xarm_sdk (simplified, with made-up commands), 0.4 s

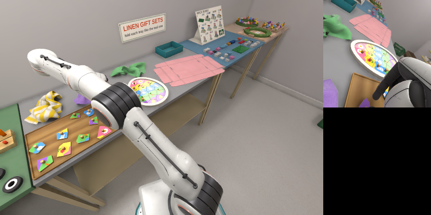R 651 264 68, 2 -6 -100, 6 -100 6, 6, tips 22 47 176, 22 86 178, 9 61 105, -14 57 94, -30 55 85. Base. Camera 18 133 583, 64 -21 -74, -31 -95 0
arm.set_servo_cartesian([651.5, 263.9, 67.9, 176.3, -0.7, 3.8])
arm.set_gripper_position(36)
arm.move_thumb(21.6, 46.8, 176.2)
arm.move_index(22.2, 86.3, 178.3)
arm.move_middle(8.9, 61.5, 105.0)
arm.move_ring(-13.9, 57.2, 93.8)
arm.move_little(-29.9, 55.1, 84.8)
base.move(0.0, 0.0, 0.0)

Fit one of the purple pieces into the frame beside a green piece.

arm.set_servo_cartesian([653.2, 269.9, 57.8, 176.4, -0.5, 1.5])
arm.set_gripper_position(39)
arm.move_thumb(21.6, 46.6, 176.3)
arm.move_index(22.6, 85.4, 178.3)
arm.move_middle(9.0, 61.6, 105.0)
arm.move_ring(-13.9, 57.3, 94.0)
arm.move_little(-29.7, 55.6, 84.4)
base.move(0.1, 0.0, 0.0)
